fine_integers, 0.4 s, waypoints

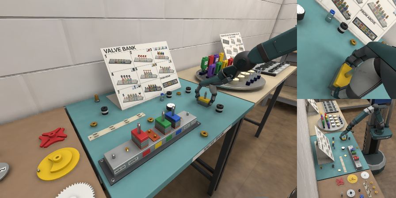R 161 -550 25, 6 0 -100, 7 -100 0, 48, tips 15 13 124, 21 76 125, 4 77 125. Base. Camera 713 -192 360, -47 -74 -47, -84 54 -2
16102,-54994,2485,31361,1130,922,4848,1528,1290,12435,2133,7607,12514,446,7670,12501,0,0,0

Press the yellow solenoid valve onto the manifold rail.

16099,-54995,2709,31360,1193,897,3275,1628,2790,12235,2095,6699,12422,443,7057,12409,-4,0,-2
